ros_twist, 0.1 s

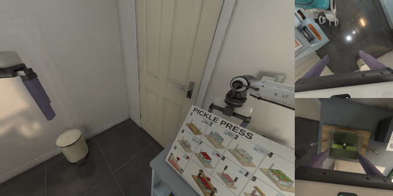R 547 -358 110, 0 0 -100, -70 -71 0, 118. L 360 355 333, 0 0 -100, -29 96 0, 128. Base. Camera 160 3 522, 86 3 -51, 3 -100 0

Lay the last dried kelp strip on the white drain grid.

right_twist: {linear: {x: 0.005, y: -0.004, z: -0.011}, angular: {x: 0.00, y: 0.00, z: 0.00}}
right_gripper: {position: 0.116}
left_twist: {linear: {x: 0.000, y: 0.000, z: 0.000}, angular: {x: 0.00, y: 0.00, z: 0.00}}
left_gripper: {position: 0.128}
cmd_vel: {linear: {x: 0.000, y: 0.000}, angular: {z: 0.00}}
